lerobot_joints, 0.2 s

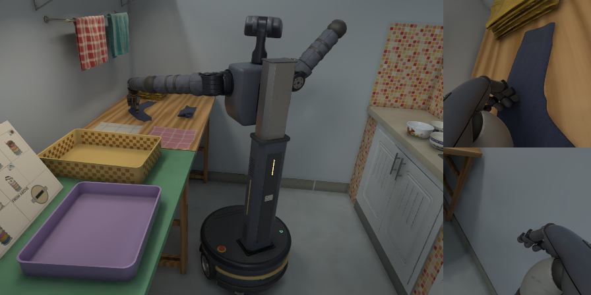R joints 7 140 -38 117 -27 16 154, 410 -485 200, 0 0 -100, 100 0 0, 96, tips 15 -12 123, 21 106 124, 4 106 125, -13 107 122, -28 104 102. L joints 78 43 -91 40 101 -40 -15, 724 451 15, 2 0 -100, -99 10 -2, 76, tips 14 -1 124, 21 -92 125, 4 -92 125, -12 -93 122, -28 -94 107. Torso joints 628. Base. Camera -1209 795 679, 81 -40 -43, -42 -90 5
{"right_j1.pos": 6.6, "right_j2.pos": 140.2, "right_j3.pos": -37.7, "right_j4.pos": 117.2, "right_j5.pos": -26.9, "right_j6.pos": 16.4, "right_j7.pos": 153.7, "right_grip.pos": 100, "right_thumb_x.pos": 14.9, "right_thumb_y.pos": -12.1, "right_thumb_z.pos": 123.1, "right_index_x.pos": 21.1, "right_index_y.pos": 105.7, "right_index_z.pos": 124.2, "right_middle_x.pos": 3.9, "right_middle_y.pos": 106.3, "right_middle_z.pos": 125.3, "right_ring_x.pos": -12.5, "right_ring_y.pos": 106.7, "right_ring_z.pos": 121.6, "right_little_x.pos": -28.2, "right_little_y.pos": 104.4, "right_little_z.pos": 102.2, "left_j1.pos": 77.9, "left_j2.pos": 43.4, "left_j3.pos": -90.7, "left_j4.pos": 39.6, "left_j5.pos": 100.7, "left_j6.pos": -40.2, "left_j7.pos": -15.0, "left_grip.pos": 79, "left_thumb_x.pos": 14.4, "left_thumb_y.pos": -0.5, "left_thumb_z.pos": 124.2, "left_index_x.pos": 21.1, "left_index_y.pos": -92.1, "left_index_z.pos": 125.2, "left_middle_x.pos": 3.9, "left_middle_y.pos": -91.6, "left_middle_z.pos": 125.2, "left_ring_x.pos": -12.5, "left_ring_y.pos": -92.7, "left_ring_z.pos": 121.8, "left_little_x.pos": -27.9, "left_little_y.pos": -94.2, "left_little_z.pos": 107.4, "t1.pos": 628.2, "forward.pos": 0.0, "left.pos": 0.0, "turn_left.pos": 0.0}

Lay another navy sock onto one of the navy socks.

{"right_j1.pos": 6.4, "right_j2.pos": 140.2, "right_j3.pos": -37.5, "right_j4.pos": 117.1, "right_j5.pos": -26.9, "right_j6.pos": 16.4, "right_j7.pos": 153.8, "right_grip.pos": 100, "right_thumb_x.pos": 14.9, "right_thumb_y.pos": -12.0, "right_thumb_z.pos": 123.1, "right_index_x.pos": 21.1, "right_index_y.pos": 105.6, "right_index_z.pos": 124.3, "right_middle_x.pos": 3.9, "right_middle_y.pos": 106.3, "right_middle_z.pos": 125.3, "right_ring_x.pos": -12.6, "right_ring_y.pos": 106.7, "right_ring_z.pos": 121.6, "right_little_x.pos": -28.2, "right_little_y.pos": 104.3, "right_little_z.pos": 102.2, "left_j1.pos": 77.4, "left_j2.pos": 43.1, "left_j3.pos": -90.7, "left_j4.pos": 39.3, "left_j5.pos": 100.8, "left_j6.pos": -39.8, "left_j7.pos": -14.9, "left_grip.pos": 79, "left_thumb_x.pos": 14.9, "left_thumb_y.pos": -0.8, "left_thumb_z.pos": 124.2, "left_index_x.pos": 21.0, "left_index_y.pos": -92.2, "left_index_z.pos": 125.0, "left_middle_x.pos": 3.9, "left_middle_y.pos": -91.9, "left_middle_z.pos": 125.3, "left_ring_x.pos": -12.5, "left_ring_y.pos": -92.9, "left_ring_z.pos": 121.8, "left_little_x.pos": -27.8, "left_little_y.pos": -93.5, "left_little_z.pos": 107.6, "t1.pos": 628.0, "forward.pos": 0.0, "left.pos": 0.0, "turn_left.pos": 0.0}
